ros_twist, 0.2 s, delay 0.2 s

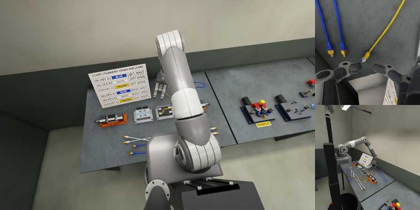R 667 40 57, 2 15 -99, -96 29 3, 27, tips 0 -27 158, 30 124 157, 0 24 160, -30 124 157. Base. Head -7 62. Camera 4 148 978, 47 -6 -88, -13 -99 0

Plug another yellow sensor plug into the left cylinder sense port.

twist: {linear: {x: 0.000, y: 0.000, z: 0.000}, angular: {x: 0.00, y: 0.00, z: 0.00}}
gripper: {position: 0.028}
thumb: {thumb_x: 0.000, thumb_y: 0.000, thumb_z: 0.000}
index: {index_x: 0.000, index_y: 0.000, index_z: 0.000}
middle: {middle_x: 0.000, middle_y: 0.000, middle_z: 0.000}
ring: {ring_x: 0.000, ring_y: 0.000, ring_z: 0.000}
cmd_vel: {linear: {x: 0.000, y: 0.000}, angular: {z: 0.00}}
head: {pan: 0.00, tilt: 0.00}
